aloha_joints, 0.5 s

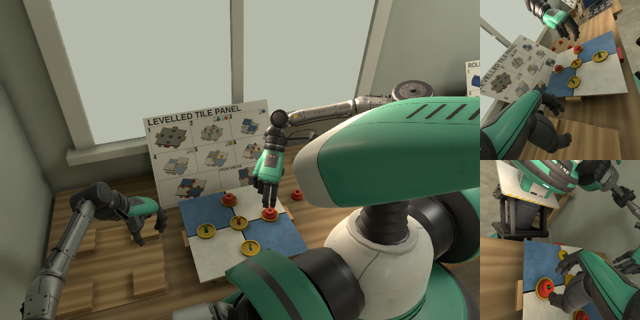R joints 118 42 -117 99 -38 71 91, 411 -91 131, 0 0 -100, -63 78 0, 40, tips 16 19 124, 23 73 125, 6 75 125, -10 42 60, -22 40 55. L joints 108 74 -103 104 118 -59 -47, 475 250 130, 1 0 -100, -36 93 0, 42, tips 15 -18 125, 23 -75 126, 7 -75 125, -10 -40 66, -21 -40 59. Torso joints 251. Base. Camera -136 375 798, 67 -44 -60, -55 -84 0
[1.878, 1.283, -1.801, 1.823, 2.058, -1.023, -0.819, 0.44, 0.015, -0.018, 0.125, 0.023, -0.075, 0.126, 0.007, -0.075, 0.125, -0.010, -0.040, 0.066, -0.021, -0.040, 0.059, 2.052, 0.736, -2.037, 1.732, -0.663, 1.234, 1.593, 0.41, 0.016, 0.019, 0.124, 0.023, 0.073, 0.125, 0.006, 0.075, 0.125, -0.010, 0.042, 0.060, -0.022, 0.040, 0.055, 0.251, 0.000, 0.000, 0.000]

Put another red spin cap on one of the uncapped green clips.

[1.875, 1.259, -1.802, 1.862, 2.012, -0.979, -0.726, 0.44, 0.016, -0.018, 0.125, 0.023, -0.075, 0.126, 0.006, -0.076, 0.125, -0.010, -0.040, 0.066, -0.022, -0.040, 0.058, 2.062, 0.762, -2.033, 1.711, -0.659, 1.280, 1.572, 0.43, 0.015, 0.018, 0.124, 0.023, 0.075, 0.125, 0.006, 0.076, 0.125, -0.010, 0.039, 0.065, -0.021, 0.039, 0.059, 0.251, 0.000, 0.000, 0.000]
